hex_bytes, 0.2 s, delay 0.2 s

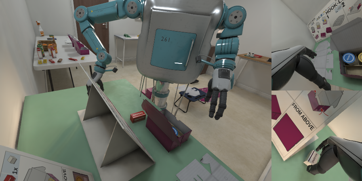R -192 422 620, 11 99 4, -65 11 -75, 39, tips 15 10 124, 15 83 125, 7 44 74. L 301 253 363, 3 99 -10, 33 8 94, 96, tips 15 12 123, 21 -106 124, 4 -106 125. Base. Camera 465, 5 51 86, 99 -10 0

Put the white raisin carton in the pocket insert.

7FD80381580080080099E800800800800800800800800800800800800800800800000800800800800800800800800800800800800
